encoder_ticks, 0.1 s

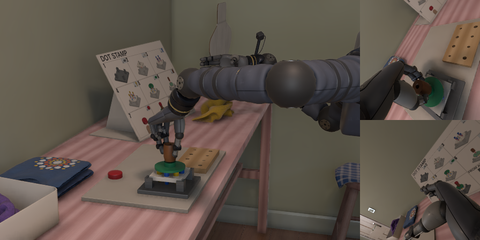R joints 25 25 10 100 -93 60 -132, 597 -227 260, 14 99 6, 99 -14 -3, 96, tips 15 -12 123, 21 106 124, 4 106 125, -13 107 122, -28 104 102. L joints 116 74 -123 110 88 -45 7, 523 329 115, 1 3 -100, -88 48 1, 27, tips 15 -25 124, 24 -68 125, 6 -67 125, -10 -43 56, -22 -42 51. Torso joints 681. Base. Camera -49 1543 562, 39 -88 -26, -91 -41 0
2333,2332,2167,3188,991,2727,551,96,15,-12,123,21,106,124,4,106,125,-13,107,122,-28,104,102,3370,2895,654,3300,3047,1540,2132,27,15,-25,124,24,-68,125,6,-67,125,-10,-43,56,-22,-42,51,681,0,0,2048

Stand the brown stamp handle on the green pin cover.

2335,2333,2165,3188,989,2727,554,96,15,-12,123,21,106,124,4,106,125,-13,107,122,-28,104,102,3284,2887,747,3215,3269,1502,1753,12,15,-38,122,23,-62,124,6,-61,123,-10,-43,56,-21,-41,51,679,0,0,2048
